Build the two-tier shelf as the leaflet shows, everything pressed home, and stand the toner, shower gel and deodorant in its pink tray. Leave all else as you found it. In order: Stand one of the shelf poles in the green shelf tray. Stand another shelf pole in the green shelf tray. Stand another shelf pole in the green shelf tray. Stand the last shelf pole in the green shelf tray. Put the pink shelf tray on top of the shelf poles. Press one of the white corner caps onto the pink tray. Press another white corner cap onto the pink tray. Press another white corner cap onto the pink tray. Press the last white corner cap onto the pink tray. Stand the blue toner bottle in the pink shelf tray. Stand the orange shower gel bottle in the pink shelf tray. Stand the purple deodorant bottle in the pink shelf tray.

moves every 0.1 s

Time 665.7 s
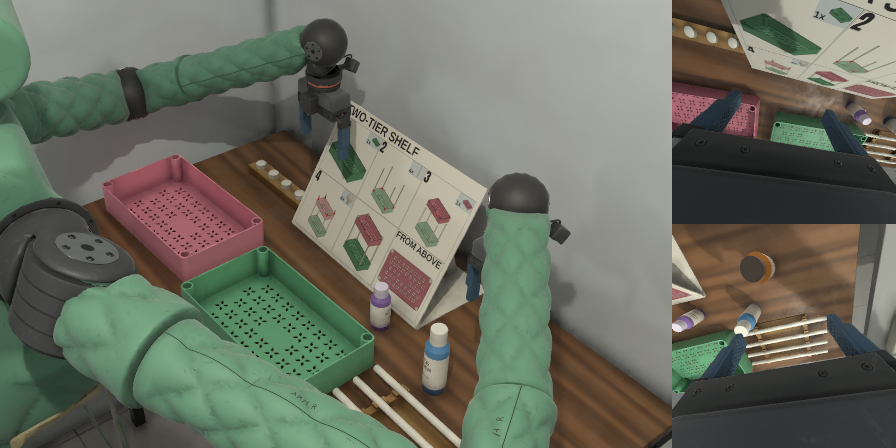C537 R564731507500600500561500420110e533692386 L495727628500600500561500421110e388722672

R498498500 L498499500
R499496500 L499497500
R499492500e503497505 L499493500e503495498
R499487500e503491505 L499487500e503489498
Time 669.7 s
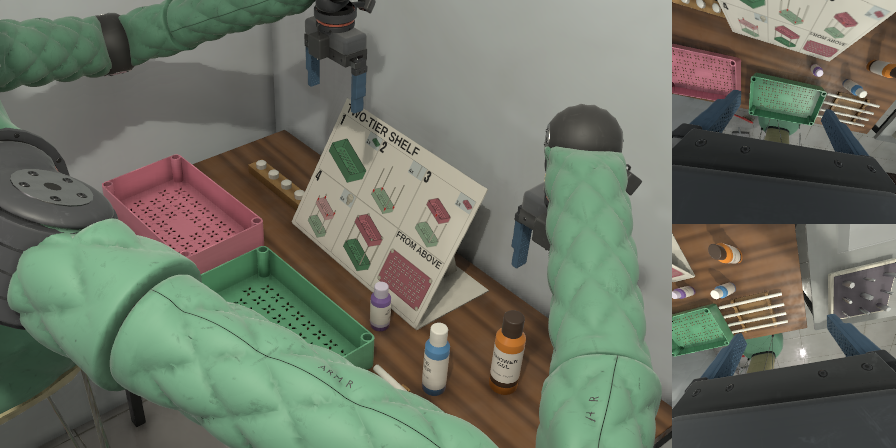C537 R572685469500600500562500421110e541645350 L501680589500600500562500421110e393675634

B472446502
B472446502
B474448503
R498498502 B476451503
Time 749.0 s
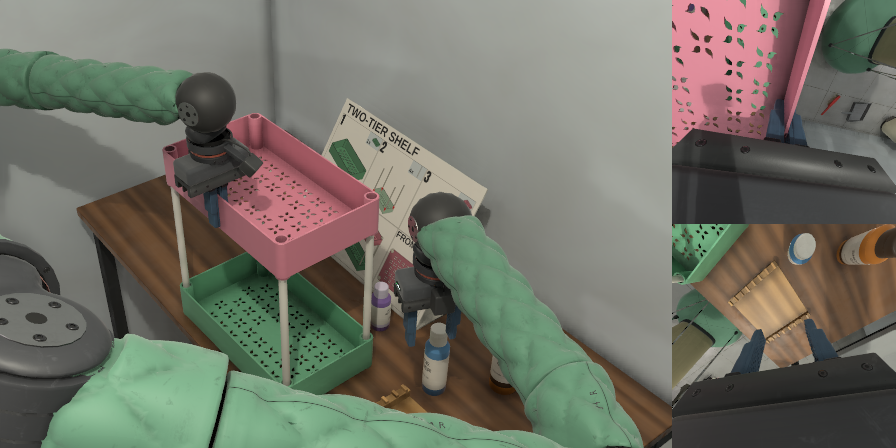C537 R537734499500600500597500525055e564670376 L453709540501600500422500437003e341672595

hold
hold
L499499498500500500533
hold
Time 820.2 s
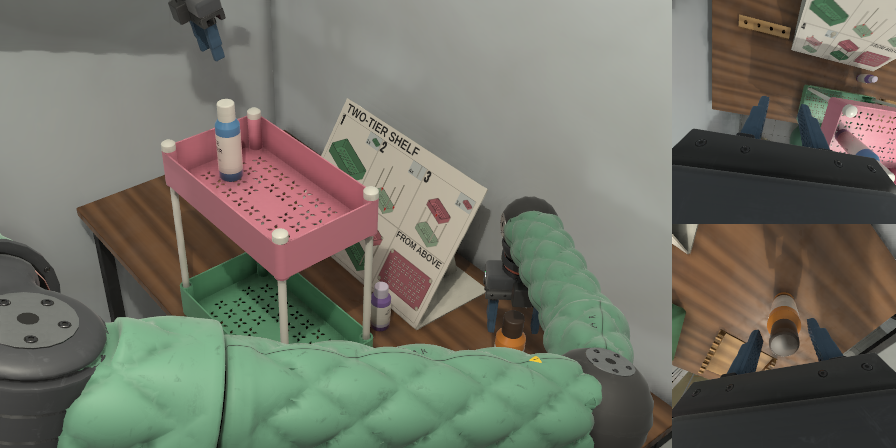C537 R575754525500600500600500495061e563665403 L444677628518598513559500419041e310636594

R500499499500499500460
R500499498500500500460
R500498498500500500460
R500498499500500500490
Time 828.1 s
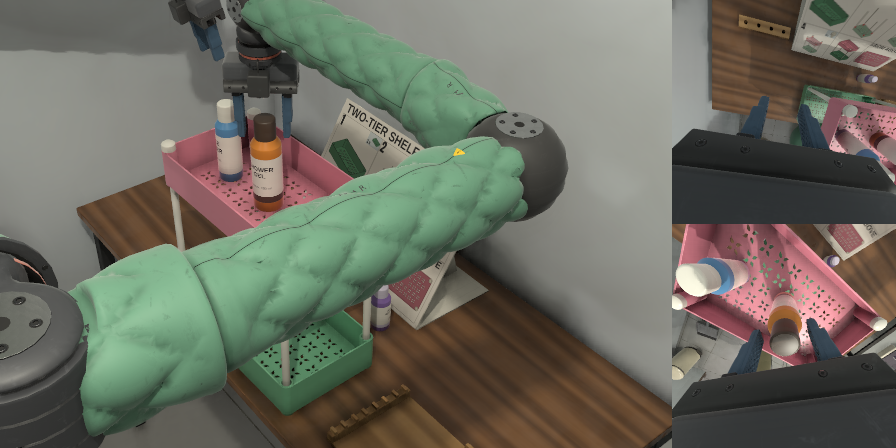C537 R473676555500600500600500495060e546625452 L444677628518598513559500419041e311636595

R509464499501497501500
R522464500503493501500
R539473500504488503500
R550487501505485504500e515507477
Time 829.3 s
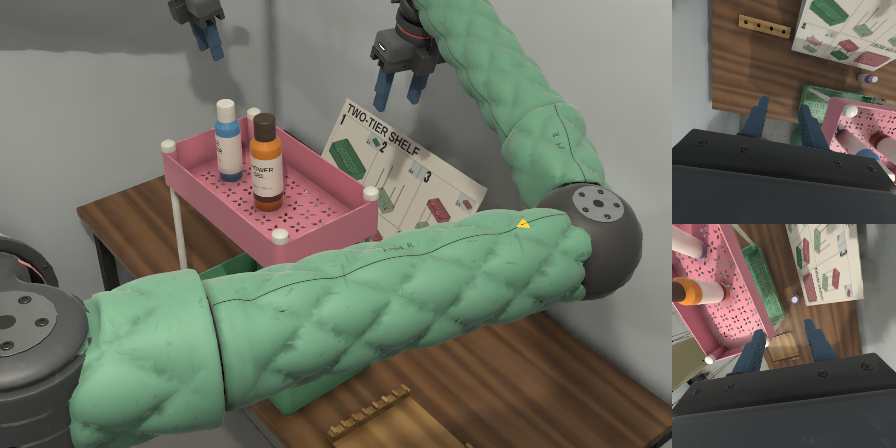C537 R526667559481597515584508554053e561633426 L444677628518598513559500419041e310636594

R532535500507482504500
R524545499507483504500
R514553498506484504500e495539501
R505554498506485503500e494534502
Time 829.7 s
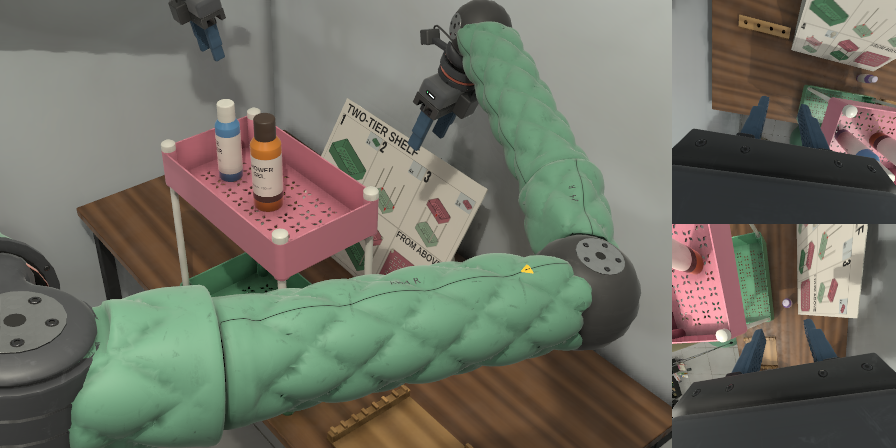C537 R537685559471594518567507574053e561646422 L444677628518598513559500419041e310636594

R497556497505487502500
R493556497504489502500
R490555497504490502500
R490556497504491502500e488535507
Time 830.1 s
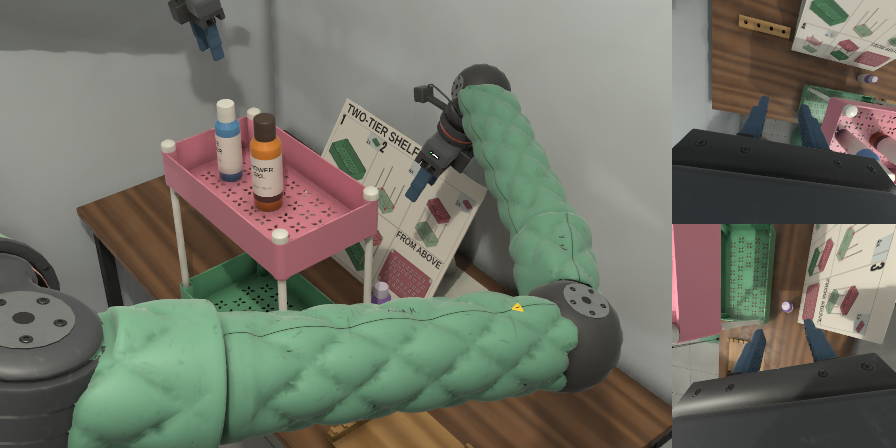C537 R535709559464592518553504585053e558660421 L444677628518598513559500419041e310636594

R490556497504491502500e488531508
R489556497504491502500
R487557498503491502500
R486554501503492502500
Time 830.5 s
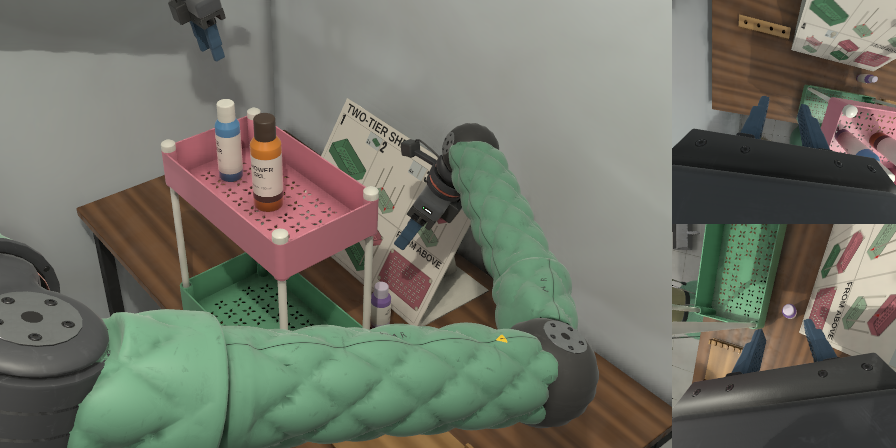C537 R531732558459590517541502591053e554673421 L444677628518598513559500419041e310636594

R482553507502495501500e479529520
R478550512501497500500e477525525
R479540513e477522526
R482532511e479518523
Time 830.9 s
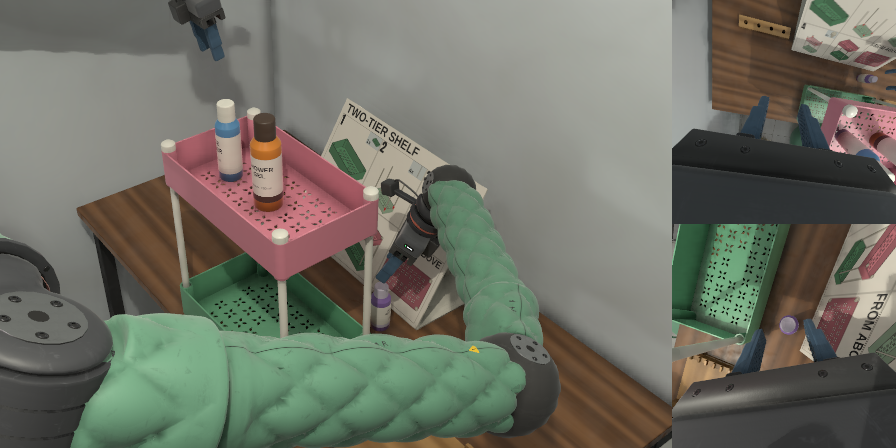C537 R523753563457589516536501593053e547684428 L444677628518598513559500419041e310636594

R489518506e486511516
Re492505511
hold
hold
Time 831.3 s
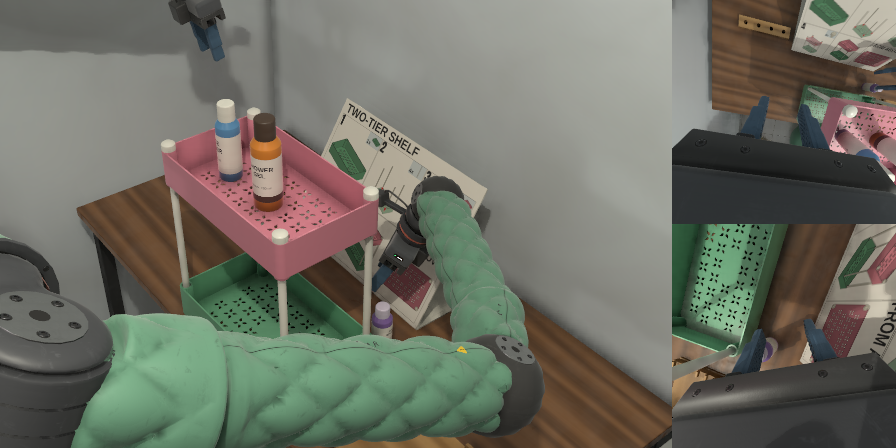C537 R520758564457589516536500593053e545686430 L444677628518598513559500419041e310636595

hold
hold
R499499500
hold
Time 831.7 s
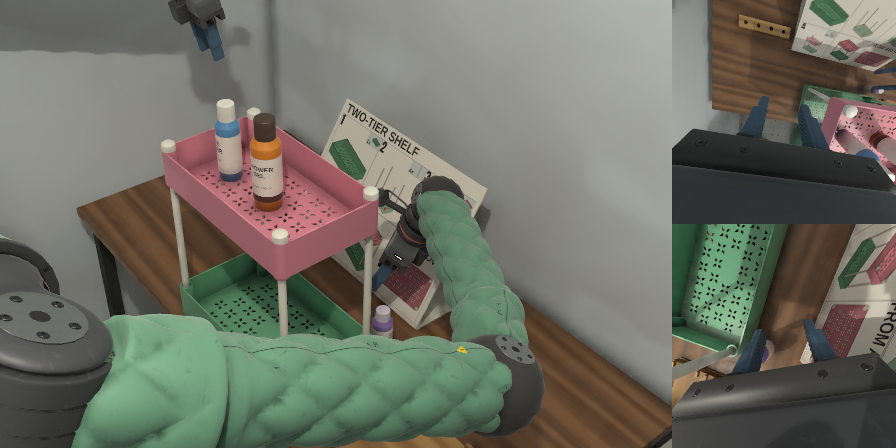C537 R520759565457589516536500593053e545686430 L444677628518598513559500419041e310636595

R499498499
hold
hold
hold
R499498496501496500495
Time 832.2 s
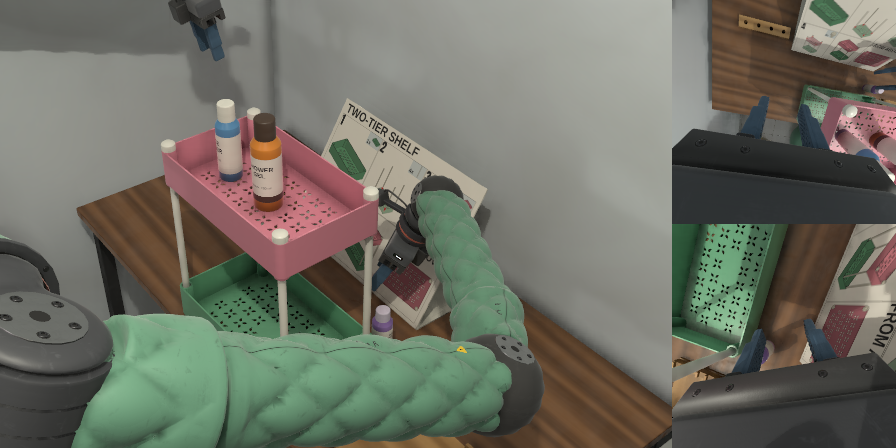C537 R520758565457589516536500593053e545686430 L444677628518598513559500419041e310636595

R499498492501490500500
R499498488500486500500
R500498486500483500500
R500498484500482500500
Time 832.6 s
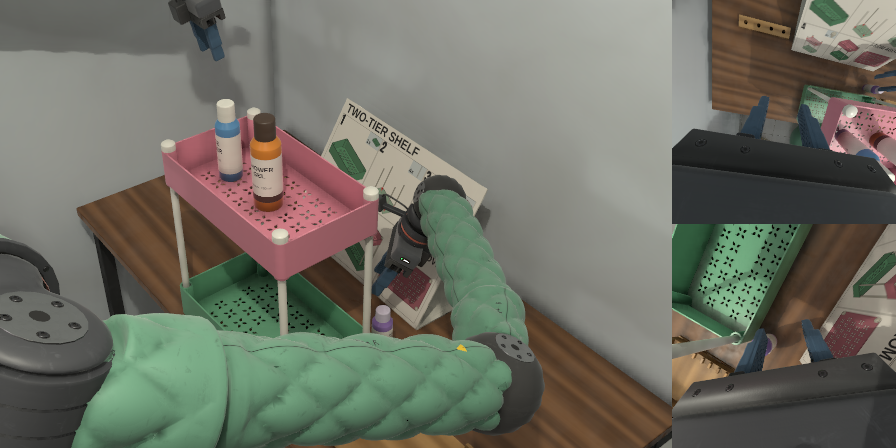C537 R519758560455589507516500599048e545686430 L444677628518598513559500419041e310636595

R500498483500481500500e496495512
R500498482500480500500
R501498482500481500500
R501499480500481500500
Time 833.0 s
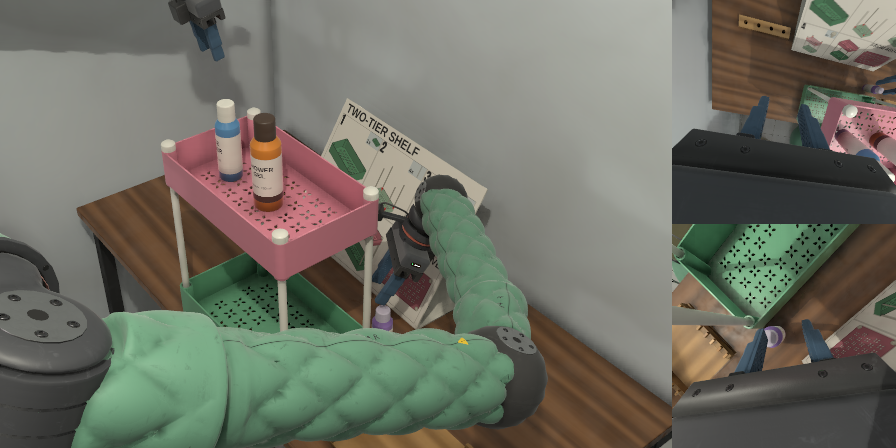C537 R520758553454589495488499599048e545684431 L444677628518598513559500419041e310636595

R501499479500482500500
R500499482500485500500
R500499486499489500500
R500499492499494500500
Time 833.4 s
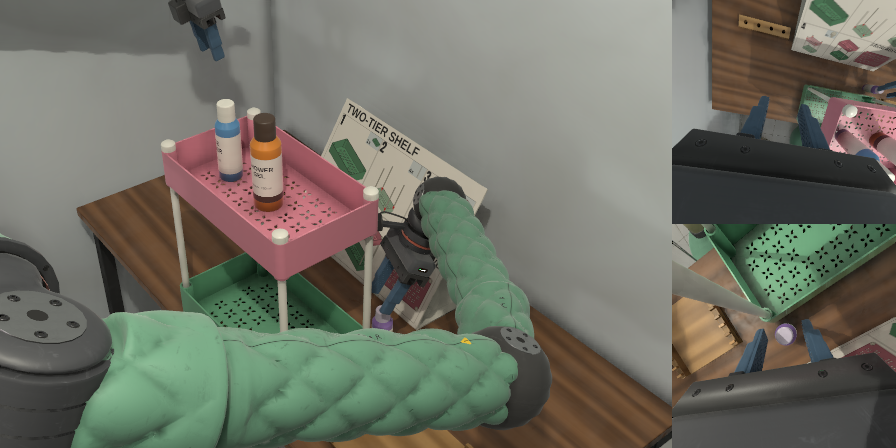C537 R520758547456589486469500595048e546683430 L444677628518598513559500419041e310636594

R500499496
hold
hold
R500500498
R500501498
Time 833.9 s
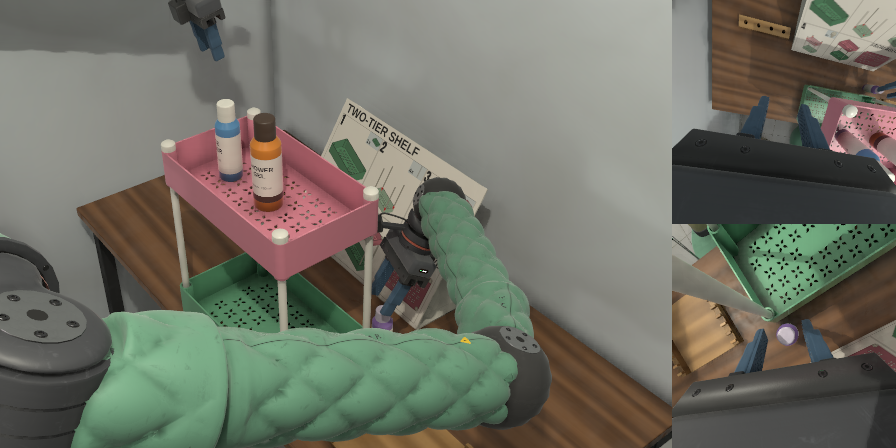C537 R520759547456589485468500595048e546683430 L444677628518598513559500419041e310636594

R500503498
R500503499
R499504499
R499503499
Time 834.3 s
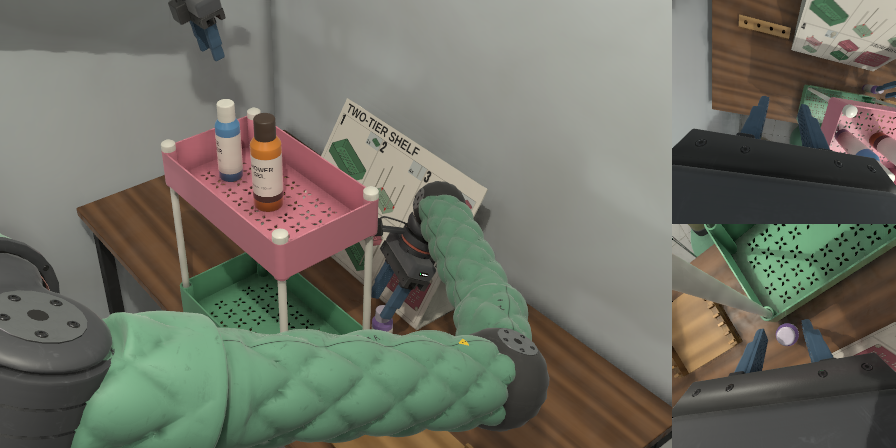C537 R520761547456589485468500595048e546684430 L444677628518598513559500419041e310636595

R499503498e495501509
R500503498
R501504499
R500505499
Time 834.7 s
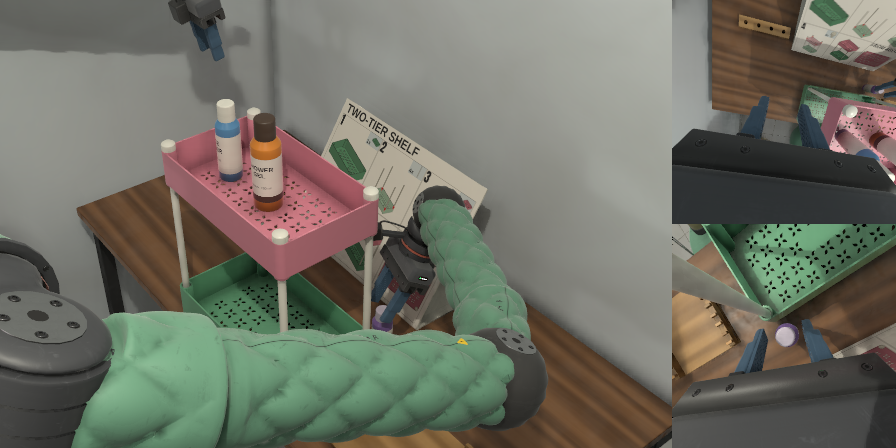C537 R520763547456589485468500595048e545684430 L444677628518598513559500419041e310636595

R500504499
R499504498
R499504498
R500504499
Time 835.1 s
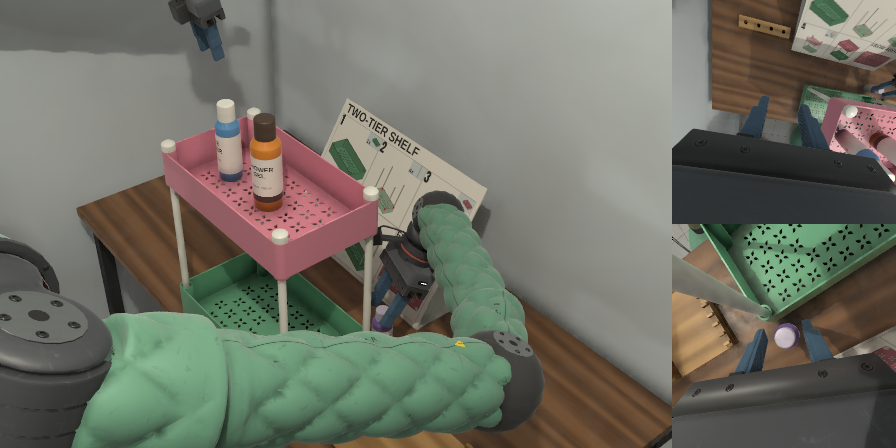C537 R520766546456589485468500595048e545685431 L444677628518598513559500419041e310636595

R500502499
hold
R500499499501500500460
R500498499501500500460
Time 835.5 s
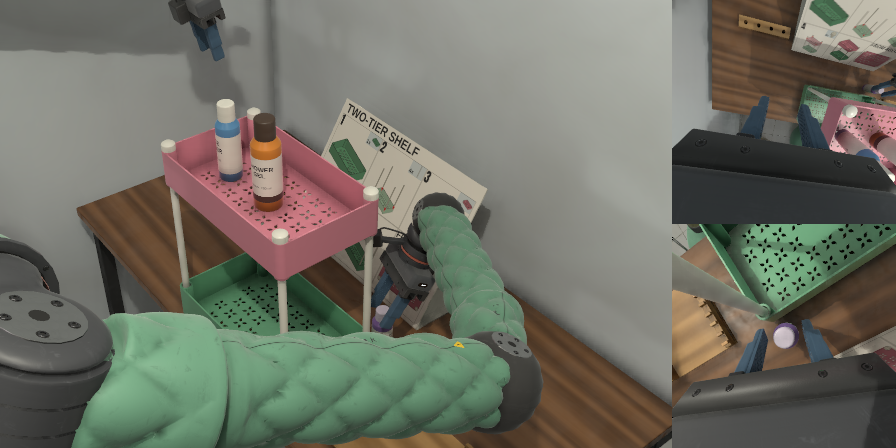C537 R520766547456589486468500595048e544686431 L444677628518598513559500419041e310636595

R500498498500500500460
R499498498500500500460
R499499499500500500474
hold
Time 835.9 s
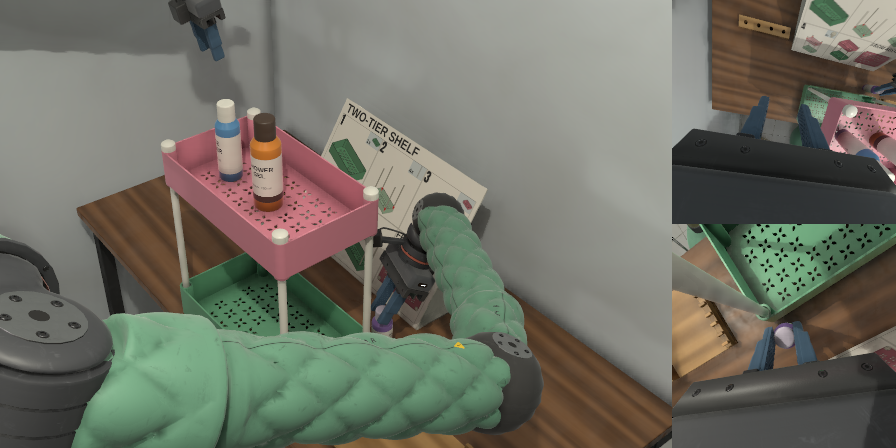C537 R520766546456589485468500595025e544686431 L444677628518598513559500419041e310636595

hold
hold
R502485499
R504471500
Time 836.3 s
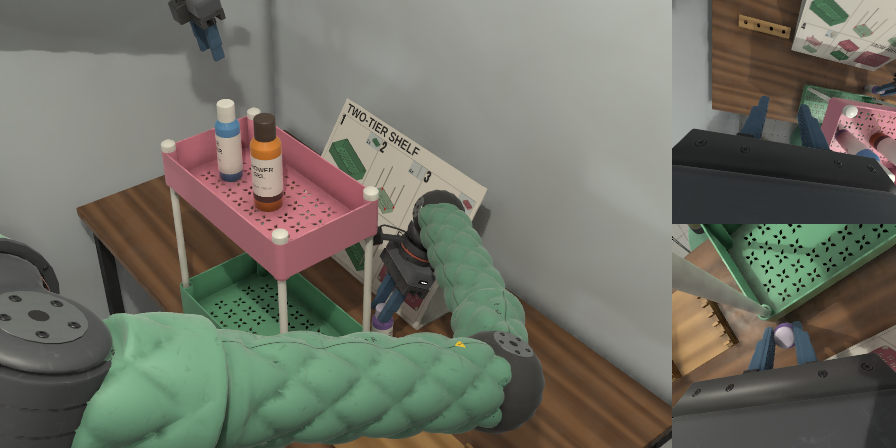C537 R520763547456589485468500595025e545685430 L444677628518598513559500419041e310636595

R510455503e506479508
R514449504e506476510
R515443504e507473510
R511443502e506475509
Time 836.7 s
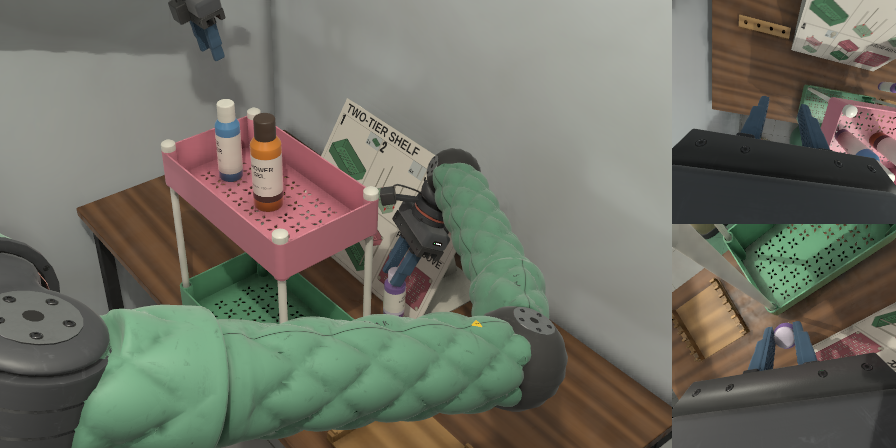C537 R525746548456589486468500595025e549676430 L444677628518598513559500419041e310636594

R507441501e506474509
R504443500
R502441499
R501441499
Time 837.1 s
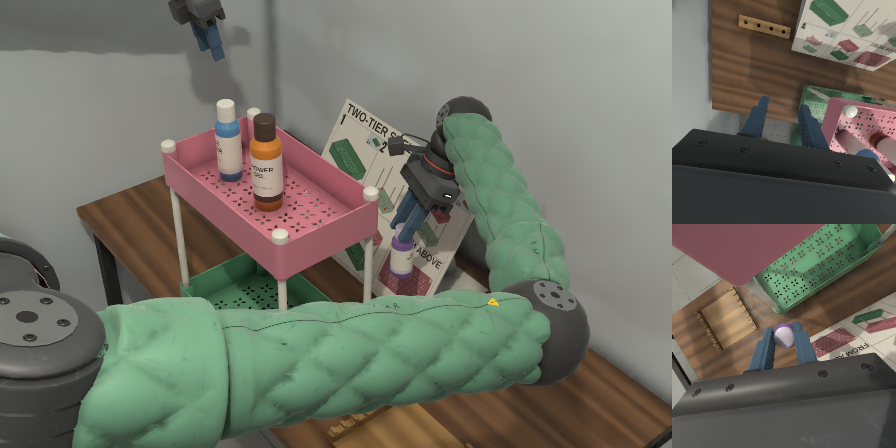C537 R527719549456589486468500595025e554665429 L444677628518598513559500419041e310636594

R501442499e503474510
R501442499e502473511
R501441499e501474511
R500441499e500475511
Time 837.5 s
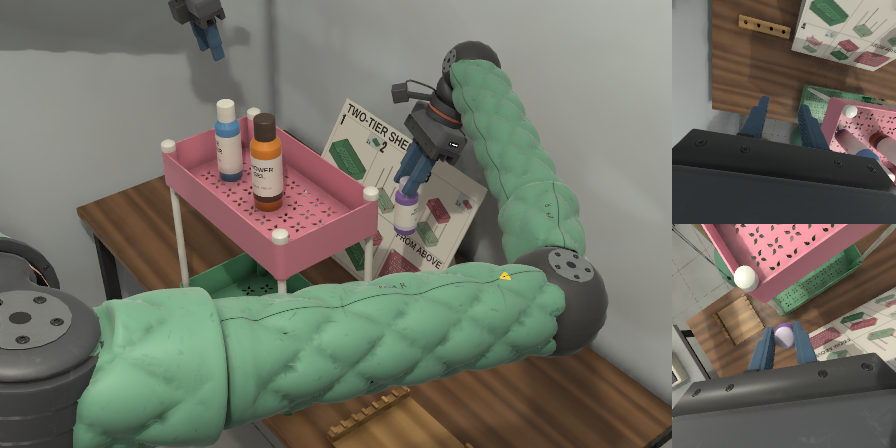C537 R528695549456589486468500595025e556654430 L444677628518598513559500419041e310636594

R500441499e499475512
R499443498e498476513
R494443496e498475512
R486448492e499477509
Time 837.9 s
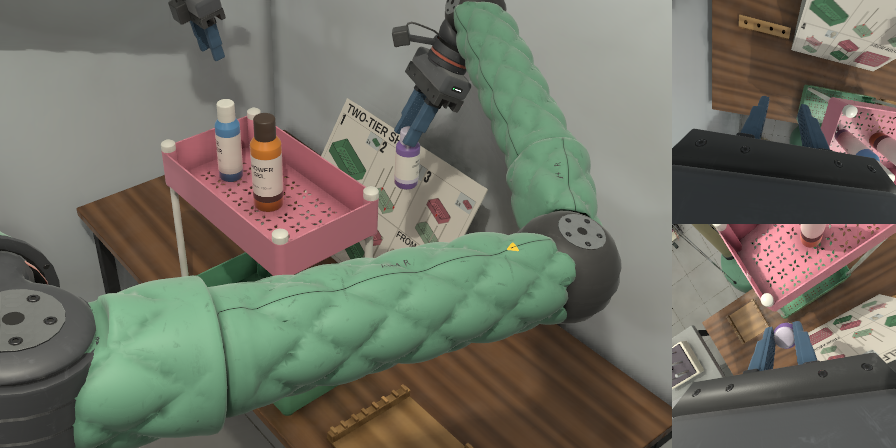C537 R526673549456589485468500595025e558643430 L444677628518598513559500419041e310636594

R472458487e500484504
R459470482
R452484479
R449494478e499507501
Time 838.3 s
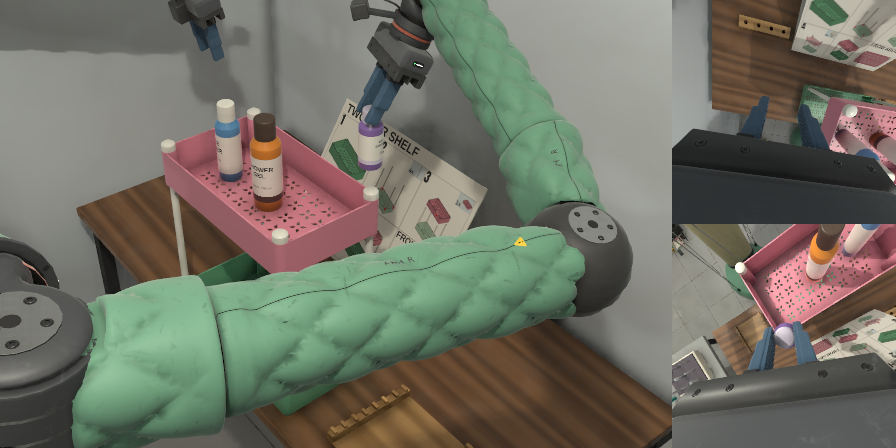C537 R510662542457589486468500595025e559638428 L444677628518598513559500419041e310636594

R448500478e498508503
R448504478e498511502
R458516482e497516503
R469529486e496522503
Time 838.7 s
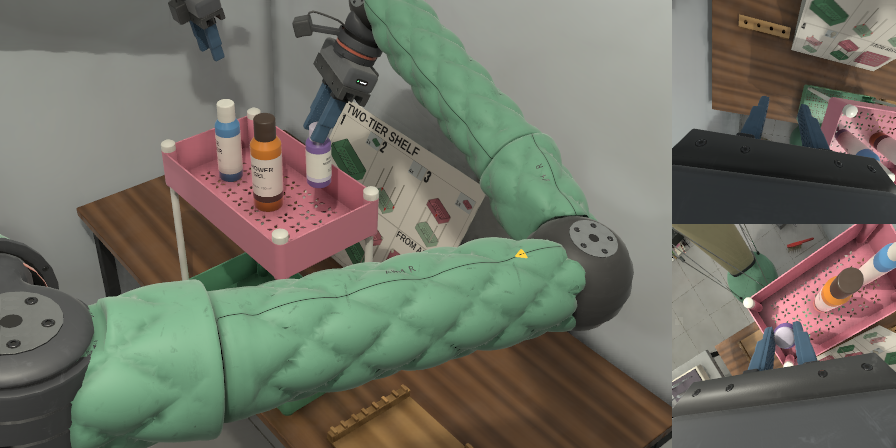C537 R491667534457589486468500595025e560641427 L444677628518598513559500419041e310636595

R483539492e496526501
R494542496e496526500
R499540498e496524500
R500529499e496517502
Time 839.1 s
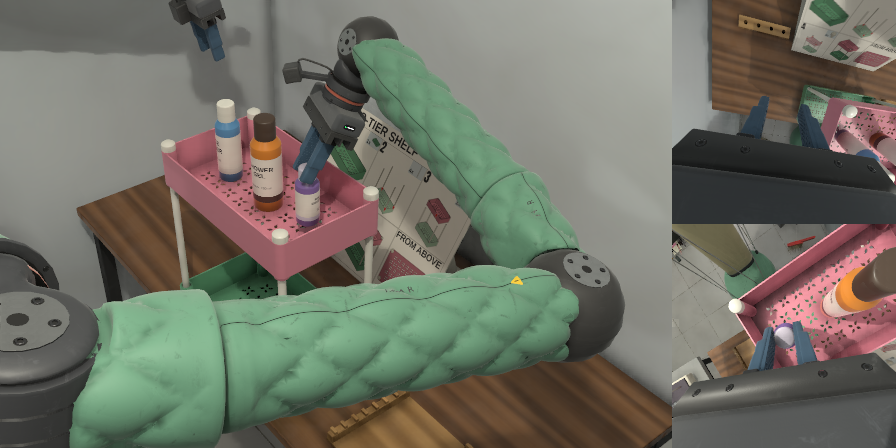C537 R488683533456588485468500595025e559651425 L444677628518598513559500419041e311636595

R500516498
hold
hold
hold
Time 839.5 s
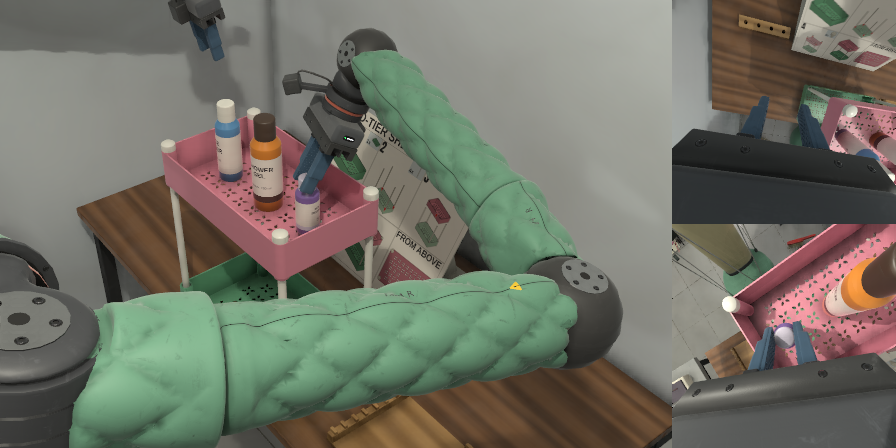C537 R488686533456589485468500595025e559653424 L444677628518598513559500419041e310636594

hold
hold
hold
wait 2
R500499498
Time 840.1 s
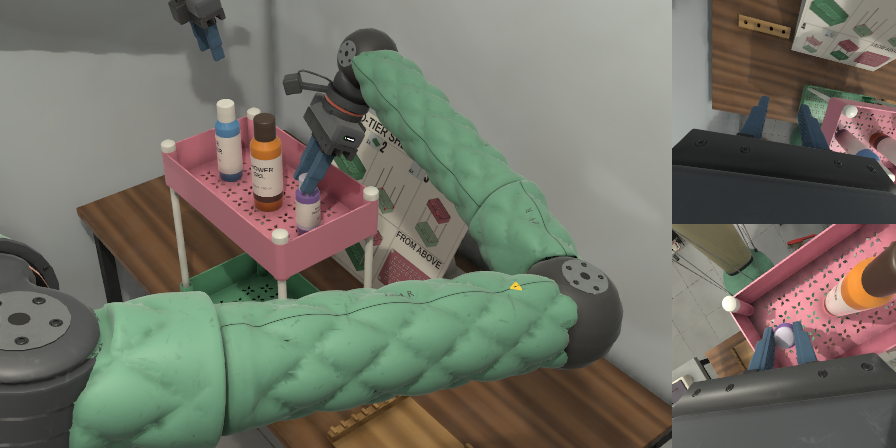C537 R488686533456589485468500595025e559653424 L444677628518598513559500419041e310636595

R500501498
R500503498
R500504499
R500505499
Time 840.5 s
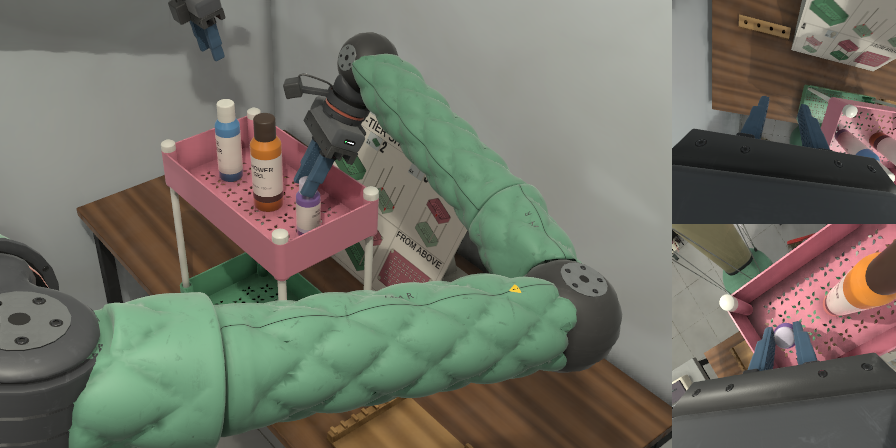C537 R488688533456589485468500595025e559654424 L444677628518598513559500419041e310636595

R500505498
R500504498
R500498498
R499498498
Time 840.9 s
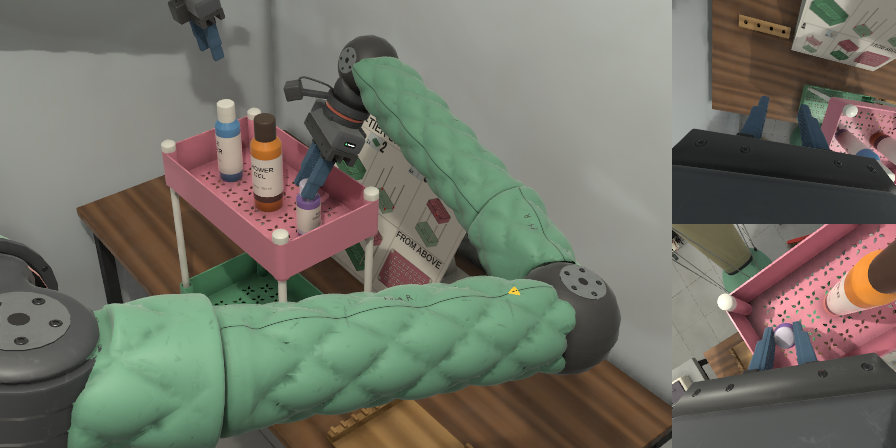C537 R488689533456589485468500595025e559655424 L444677628518598513559500419041e310636595

hold
hold
hold
hold
R500499498500500500526
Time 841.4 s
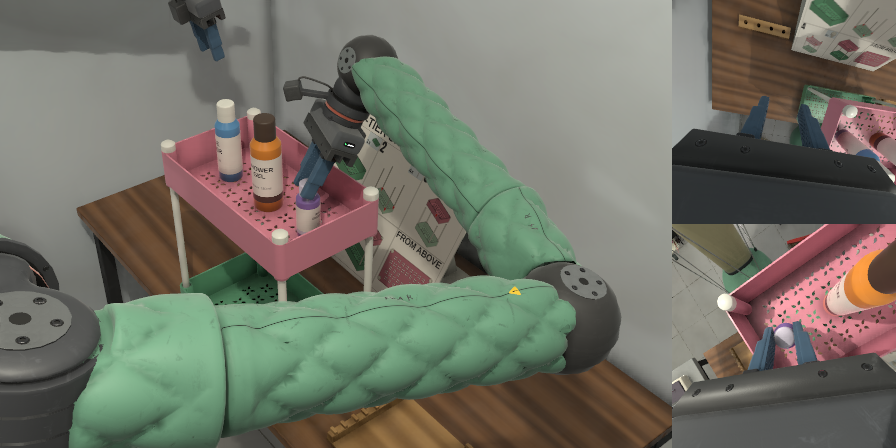C537 R488689533456589485468500595025e559655424 L444677628518598513559500419041e310636595

hold
hold
hold
hold
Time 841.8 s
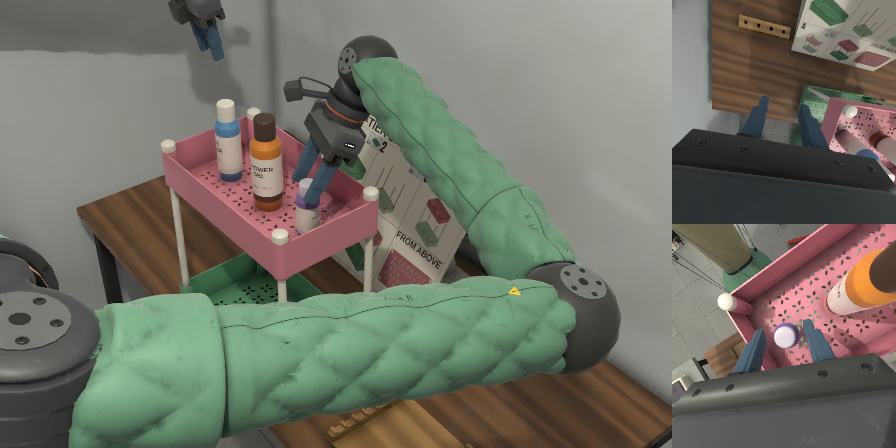C537 R488689533456589485468500595051e559655424 L444677628518598513559500419041e310636595

hold
R499495498
R500484498
R502474495
R510471484
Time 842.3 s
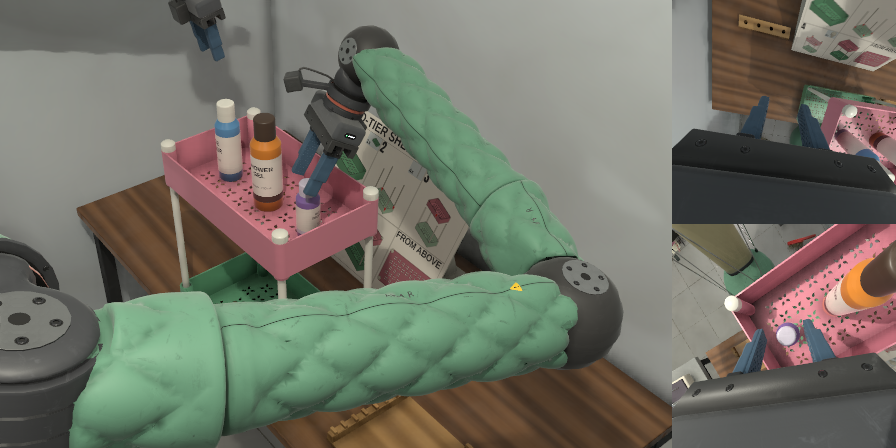C537 R488684533456589485468500595051e559653424 L444677628518598513559500419041e310636595

R520474471e511487477
R528482461
R531490457
R533495455
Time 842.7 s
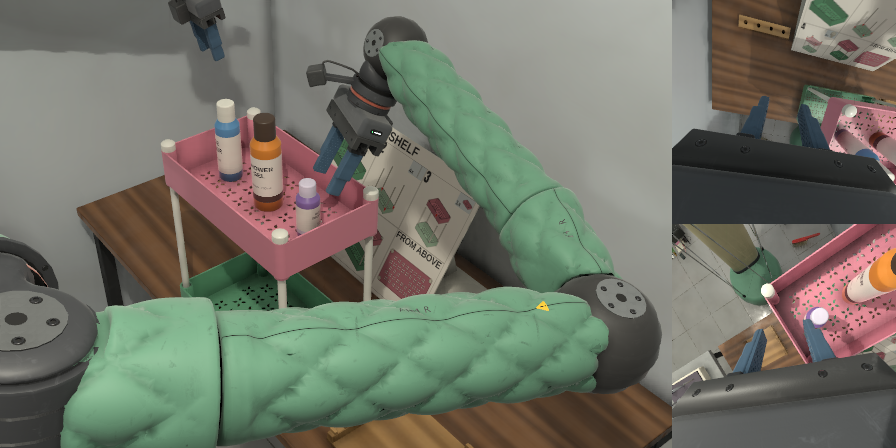C537 R499677519456589486468500595051e565649409 L444677628518598513559500419041e310636595

R532496457e509500460
R531496457e508497459
R529495459e506498461
R524495466e504499468
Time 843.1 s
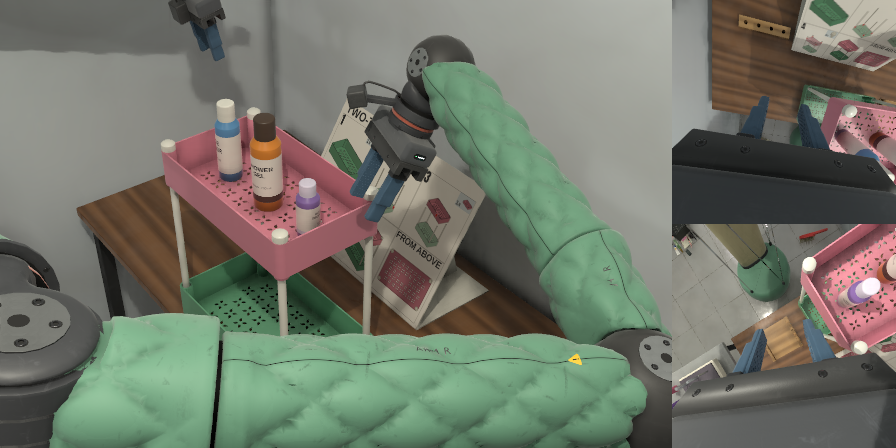C537 R511675502456589486468500595051e569648390 L444677628518598513559500419041e310636594

R518497475
R509498487
hold
hold
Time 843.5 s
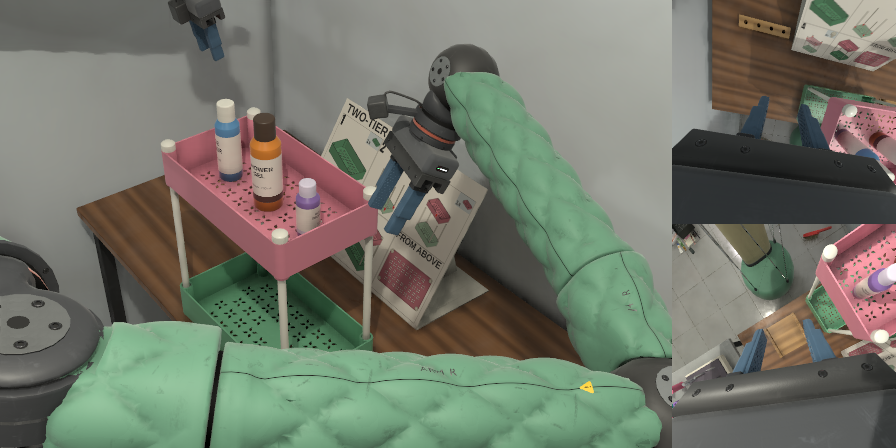C537 R516675496456589486468500595051e569647383 L444677628518598513559500419041e310636594

hold
hold
hold
hold
